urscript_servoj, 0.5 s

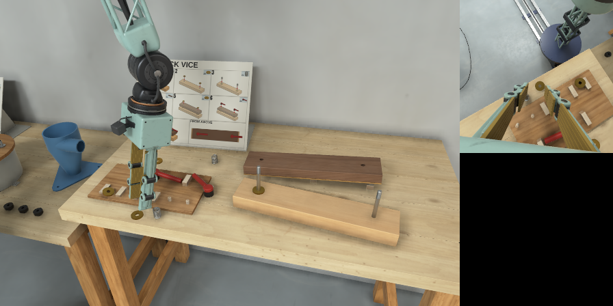R joints -34 48 119 -11 27 -9, 528 297 892, -16 -21 -97, -79 61 0, 48. Torso joints 242. Camera 975 -331 1490, -25 80 -55, 96 27 -4
servoj([-0.5865, 0.8455, 2.0771, -0.1885, 0.4751, -0.1521])
rq_move(186)
set_torso([0.242])

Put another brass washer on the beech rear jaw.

servoj([-0.5887, 0.8788, 2.1144, -0.1829, 0.4266, -0.1085])
